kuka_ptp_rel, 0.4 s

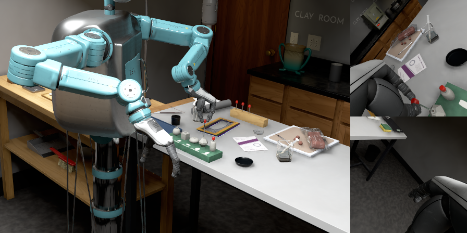R joints 77 108 -91 127 53 -52 58, 323 -504 222, 0 1 -100, 91 -42 0, 96, tips 15 -12 123, 21 106 124, 4 106 125. L joints 83 21 -109 118 49 -101 137, 379 99 146, -1 -2 -100, -82 -57 2, 2, tips 15 -34 124, 16 -58 126, 7 -44 72. Torso joints 570. Base. Camera 571 -1697 829, -16 92 -35, 98 19 4

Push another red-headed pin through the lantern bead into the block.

L: PTP_REL {A1 -2.38, A2 -0.35, A3 -1.69, A4 -1.58, A5 -3.16, A6 1.38, A7 0.75}
L: GRIP(0.0)
